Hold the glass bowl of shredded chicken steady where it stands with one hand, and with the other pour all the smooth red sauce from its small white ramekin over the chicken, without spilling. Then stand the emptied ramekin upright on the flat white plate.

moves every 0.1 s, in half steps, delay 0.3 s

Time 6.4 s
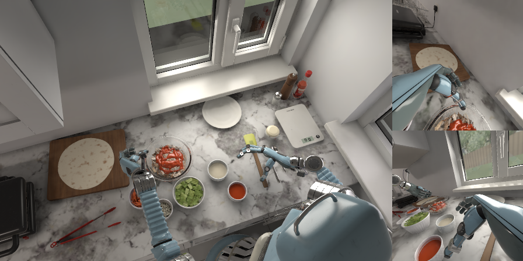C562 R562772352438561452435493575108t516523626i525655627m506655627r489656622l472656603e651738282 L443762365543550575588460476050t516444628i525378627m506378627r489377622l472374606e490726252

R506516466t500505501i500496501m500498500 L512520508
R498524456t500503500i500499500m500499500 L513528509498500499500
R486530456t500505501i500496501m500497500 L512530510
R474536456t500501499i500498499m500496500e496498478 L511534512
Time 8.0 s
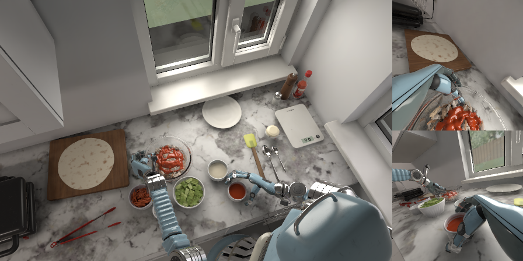C562 R548788329438561452434493575098t516532627i525646628m506648627r489648622l472651606e652736278 L451780369543550575588459476031t516434627i525387627m506386627r489386622l472384606e497728258

Rt500512501i500488500m500488500r500488500l500488500 Lt500494500i500505500m500505500r500505500l500505500
Ri500488500m500488500r500488500l500489499 Lt500495499i500505500m500505500r500505500l500505500
Rt500507499i500502500m500495500r500495500l500496499 Li500505500m500505500r500505500l500505500
Rt500501499m500495500r500495500l500496500 Li500505500m500505500r500505500l500505500
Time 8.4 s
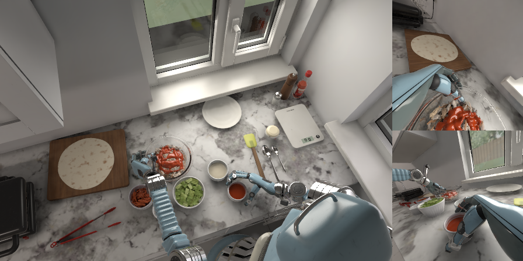C562 R548788330438561452434493575084t516536629i525637627m506637627r489638622l472639607e652736278 L451780369543550575588459476020t516428627i525393627m506392627r489391622l472389606e497728258

Rt500502501i500494501m500497500r500499500l500497500 Li500505500m500505500r500505500l500505500
Rt500506503i500487501m500493500r500499500 Lt500504501i500505500m500500499r500505500l500505500
Rt500510503i499484501m500491500r500498500 Lt500506502i500505500m500499500r500499500l500505500
Rt500511501i499488500m500493500r500498500 Lt500502501i500500499m500501500r500501500l500505500
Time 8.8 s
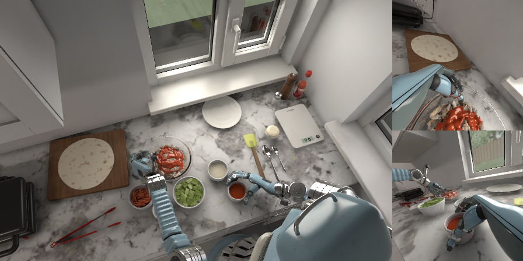C562 R548788330438561452434493575087t516535628i525639627m506638627r489634622l472633606e652736278 L450780369543550575588459476010t516424627i525398628m506397628r489397623l472395606e497728258

Rr500497500 Lt500493498i499501499m500502500
Lt501488495i499504498m500504499
Rt501510501m500495500 Lt501485494i499508498m500505499r500502499
Lr500502499
